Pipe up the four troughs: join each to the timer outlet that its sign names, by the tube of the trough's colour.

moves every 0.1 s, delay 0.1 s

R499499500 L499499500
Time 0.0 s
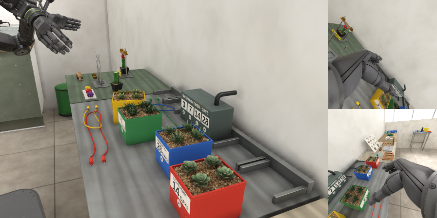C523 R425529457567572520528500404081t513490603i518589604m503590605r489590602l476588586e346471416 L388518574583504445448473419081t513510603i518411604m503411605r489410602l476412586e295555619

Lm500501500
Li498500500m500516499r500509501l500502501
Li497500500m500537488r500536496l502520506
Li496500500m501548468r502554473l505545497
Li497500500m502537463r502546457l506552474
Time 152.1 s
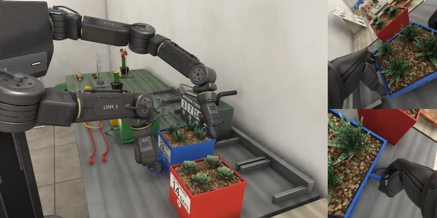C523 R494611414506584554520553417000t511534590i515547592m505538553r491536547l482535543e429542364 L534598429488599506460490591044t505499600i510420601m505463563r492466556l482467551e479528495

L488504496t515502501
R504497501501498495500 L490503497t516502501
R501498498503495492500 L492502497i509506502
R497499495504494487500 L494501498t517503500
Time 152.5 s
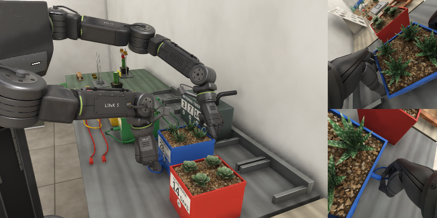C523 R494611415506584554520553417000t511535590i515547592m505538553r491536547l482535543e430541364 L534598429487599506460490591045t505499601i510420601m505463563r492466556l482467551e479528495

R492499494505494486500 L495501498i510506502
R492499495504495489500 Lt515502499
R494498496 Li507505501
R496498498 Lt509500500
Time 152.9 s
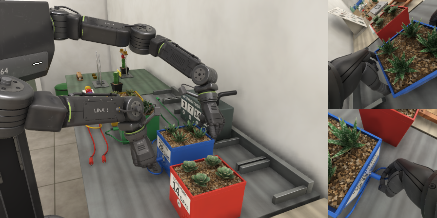C523 R493611414514579559532553421000t512534590i515547592m505538553r491536547l482535543e425542356 L535599430487599506461490592046t514501601i515423603m505463563r492466556l482467551e479529495

R498498499501500499500 Lt508499500
Lt506498500i502502500
Lt505498499
Lt504498499i501501500
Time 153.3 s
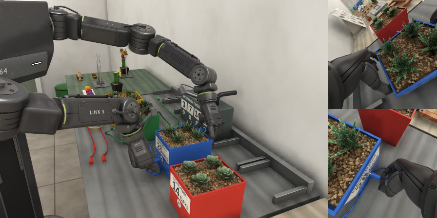C523 R492611413514579560534553422000t512534590i515547592m505538553r491536547l482535543e425542355 L535598430488599506462490592045t516501601i517424603m505463563r492466556l482467551e479529495

Lt503498499
L495499498t503498500i501501500
Lt502498500i501500500
R502498501500502500500 L494500498t502498500
R504497503499504502500 L493501497t500498500i501500500
R506496505499505503500 L492501497t500498500i501500500
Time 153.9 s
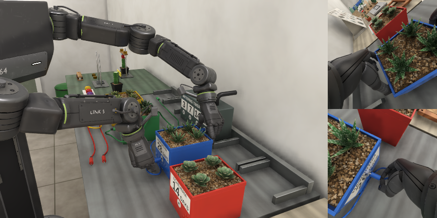C523 R492611413515579560532553422000t512534590i515547592m505538553r491536547l482535543e425542355 L534598430488599506462490592044t514500601i514422602m505463563r492466556l482467551e479529495

R508496506499505503500 L491502496t501498500
R508496506499505502500 L490502496t502498500i503501501
R509496506499505501500 L490503496t503499500
R509495506500504501500 L489503496
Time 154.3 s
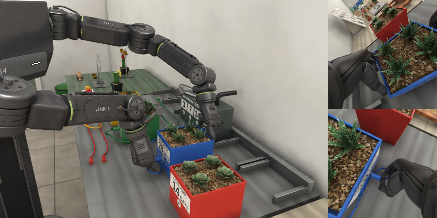C523 R493611414515581557524553419000t511535590i515547592m505538553r491536547l482535543e427542359 L534598429488599506461490592043t506497600i510420601m505463563r492466556l482467551e479528495

R509495506500503500500 L488503496t507500501i506503502
R509495506500502500500 L487504495i507504502
R510495506500502500500 L487504495t510501501i507505502
Li508506502
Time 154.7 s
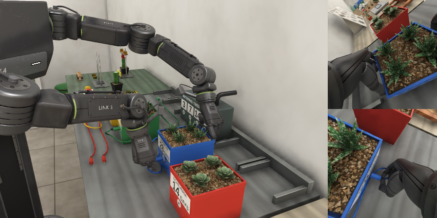C523 R494611415515582556520553417000t511535590i515548592m505538553r491536547l482535543e428542361 L534598429487599506460490591043t503497601i510418601m505463563r492466556l482467551e479528496

R507496503500500499500 Lt512502501i508507502
R503497500501497497500 L490504497t514503501i509507502
R499498497502493495500 L492503498i509508502
R495499494503490493500 L495502499t515503501i509508502
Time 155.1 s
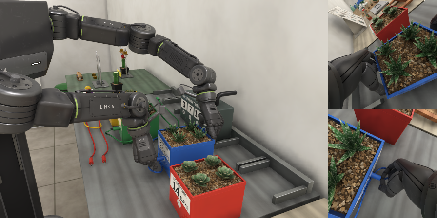C523 R494610416516581556520553418000t512535590i515548592m505538553r491536547l482535543e428542362 L534598429487599506460489591043t504497601i510419601m505463563r492466556l482467551e479528495

R492499493503489493500e491500482 L496500500t514503500i509508502
R492499493502491494500e494497486 Lt513502500i508507502
R494499495501495497500e497498493 L495500499
hold
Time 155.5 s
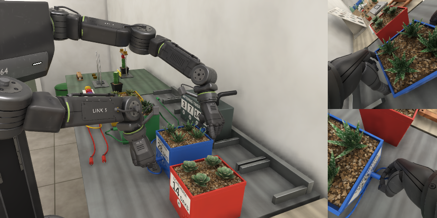C523 R493610414515579560533553422000t513535590i515547592m505538553r491536547l482535543e426542356 L535598430487599506462490592045t515500601i516423603m505463563r492466556l482467551e479529495

Lt504500499i502504500
Lt502500500
Lt501499500i501502500
Lt499499500i500501500
hold
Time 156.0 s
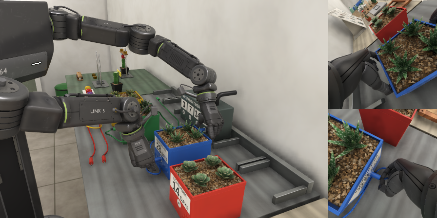C523 R492610414514579560534553422000t513535590i515548592m505538553r491536547l482535543e425542355 L534598430488599506462490592044t517501601i517425603m505463563r492466556l482467551e479529495

Lt497498500i500499500
Rt507524479i507473477 Lt497497498i498501496
R499499499t505518485i505478483m500499502r500500501l500500501 Lt497492492i497505489
Rt503503496i502494495m500500505r501498505l501498504 L499499500t499488490i498509490
R498499499500500500500t502490501i499507499m500498507r501498508l501497505 L502498501500500500500t500489492i499509493
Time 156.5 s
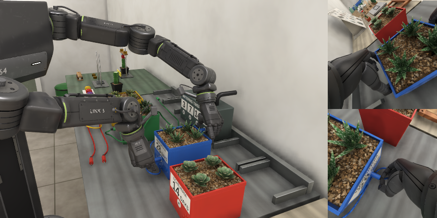C523 R492610414514579560534553422000t513535590i515547592m505538553r491536547l481535543e425542356 L534599429488599506463490592039t513497599i514427599m505463563r492466556l482467551e479529495

R498499500t502488500i499509499m500499508l501498505 L505495503t501490496i501510498
R498498500t500488501i498510500m500499507 L506486503t501493498i501510499
R498498499t500494500i499506500m500501506l500500502 L504474503i501505499
R498494495t500499500i500501500r500500501 L502460501t501493500i501505500e502478504
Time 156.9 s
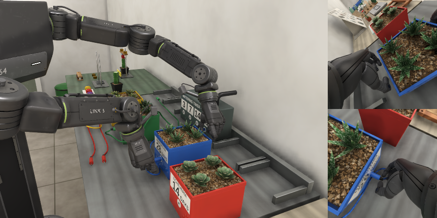C523 R492610414514579560534553422009t515524590i515555591m505536562r492534554l482533548e425542355 L536597430488599506463490592020t513484591i514439592m505463563r492466556l482467551e479529495

R497489491t500501500l500500501 L498453501500499500500t501493498i502509496m500500499r500500499l500500499e501472510
R496481486m499500500 L489461502499494501500t500503500i500502500m499500500r500501500
R495476483m500500498 L479475503498487502500t501500500m499500500r500501500
R496479487 L470486505497482503500t500499500i500501501m500500501r499500500
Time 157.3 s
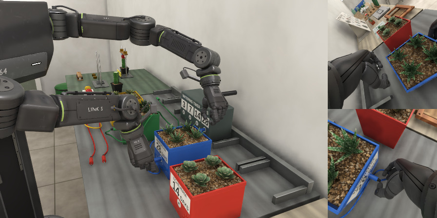C523 R491607411514579560534553422012t515523590i515556591m505537565r492534555l482533550e424540353 L536584431488599505461490591010t514478590i515447589m505463562r492466555l482467550e480520499

R497487493 L465490506496479504500t501486495i502513494m501500498r500499498l501500499
Rm500500499 L463491507495478504500t500498500i500499501m501500500r500499500l501500500
L463491507495477505500
L462491506494477504500r500500501e490480525
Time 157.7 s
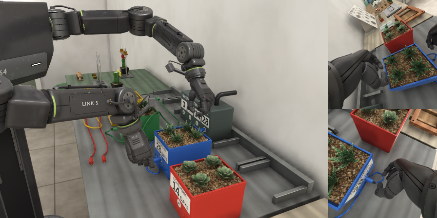C523 R491602408514579560534553422011t515523591i515556591m505537563r492534555l482533550e423537349 L525579432484599498441492580001t515472588i516453588m505464561r492466554l482467549e477513511

L462491506494477504500e490481522
L462492506494477503500
L462493506495477503500
L462493506494477503500
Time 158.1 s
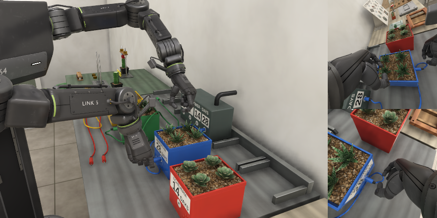C523 R491602408514579560534553422011t514523591i515556591m505537563r492534555l482533550e423537349 L512576434482597486421494561011t515477590i515444592m506464562r492466555l483467550e473506520

L462493506494477502500
L463494506494477502500
L465494505494478501500
L471495504495482501500
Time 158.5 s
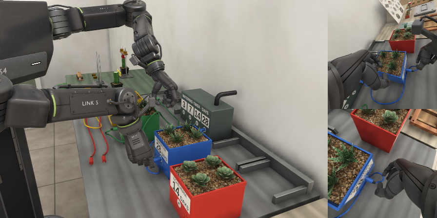C523 R491602408514579560534553422011t514523591i515556591m505537563r492534555l482533550e423537349 L499574436486596475407496537011t515477590i515444592m506463562r492466555l483467550e470508527

L477495503496486500500
L485497502498492500500
L493498501499496500500
L497500500
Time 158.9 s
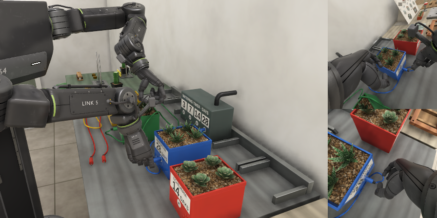C523 R491602408514579560534553422011t514523591i515556591m505537563r492534555l482533550e423537349 L491573437491594468402497519011t515477590i515444592m506463562r492466555l483467550e469510529

hold
hold
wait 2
B496498500
B486491500
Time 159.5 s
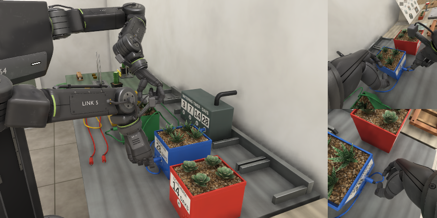C523 R491602408514579560534553422011t514523591i515556591m505537563r492534555l482533550e423537349 L490573437491594467402497518011t515477590i515444592m506463562r492466555l483467550e469511529

B473482501
B463476501
B461476501
B469481501
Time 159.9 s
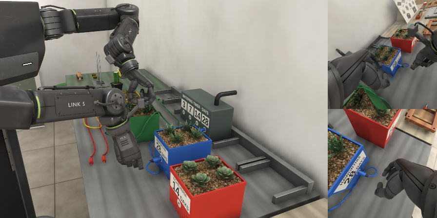C523 R480602406514579560534553422011t514523591i515556591m505537563r492534555l482533550e411537347 L480573436491594467402497518011t515477590i515444592m506463562r492466555l483467550e457510528

B483489501
hold
hold
hold
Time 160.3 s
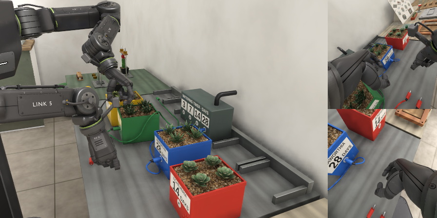C523 R468601404514579560534553422011t514523591i515556591m505537563r492534555l482533550e402537346 L468572434492594467402498518011t515477590i515444592m506463562r492466555l483467550e447511526

hold
hold
L495497499
hold
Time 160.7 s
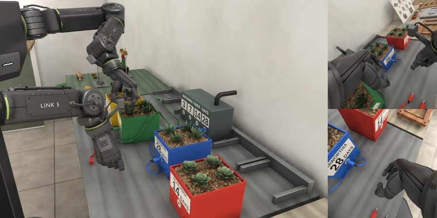C523 R470602405514579560534553422011t514523591i515556591m505537563r492534555l482533550e402537346 L470573434491594467402497518011t515477590i515444592m506463562r492466555l483467550e447511526

hold
hold
hold
hold
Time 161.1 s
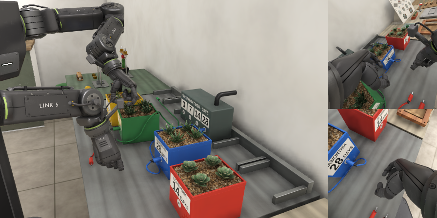C523 R470602405514579560534553422011t514523591i515556591m505537563r492534555l482533550e402537346 L470573434491594467402497518011t515477590i515444592m506463562r492466555l483467550e447511526

hold
Le500509500
Le499521504
Re501500501 Le497531506
